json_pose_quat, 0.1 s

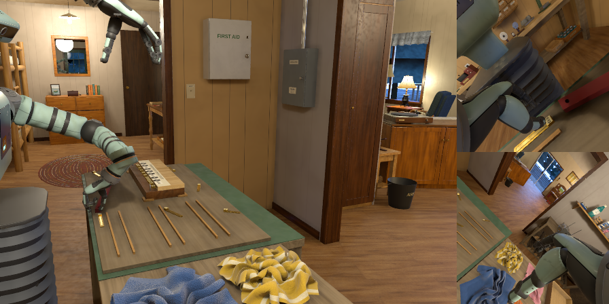R 379 -413 520, 0 0 -100, 100 0 0, 81, tips 13 -10 103, 18 89 104, 3 90 105. L 311 34 45, 0 13 -99, 100 -1 0, 11, tips 13 -23 104, 13 -56 105, 6 -37 62. Base. Camera 258 -1178 506, 39 89 -23, 92 -40 1
{"right": {"position": [0.379, -0.413, 0.520], "rotation": [0.002, -0.708, -0.707, 0.000], "gripper": 0.081, "thumb": [0.013, -0.010, 0.103], "index": [0.018, 0.089, 0.104], "middle": [0.003, 0.090, 0.105]}, "left": {"position": [0.311, 0.034, 0.045], "rotation": [0.045, -0.711, -0.701, -0.043], "gripper": 0.011, "thumb": [0.013, -0.023, 0.104], "index": [0.013, -0.056, 0.105], "middle": [0.006, -0.037, 0.062]}, "base": [0.000, 0.000, 0.000]}

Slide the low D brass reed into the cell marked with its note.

{"left": {"position": [0.322, 0.040, 0.033], "rotation": [0.045, -0.711, -0.701, -0.044], "gripper": 0.009, "thumb": [0.013, -0.026, 0.104], "index": [0.013, -0.055, 0.105], "middle": [0.005, -0.037, 0.061]}}
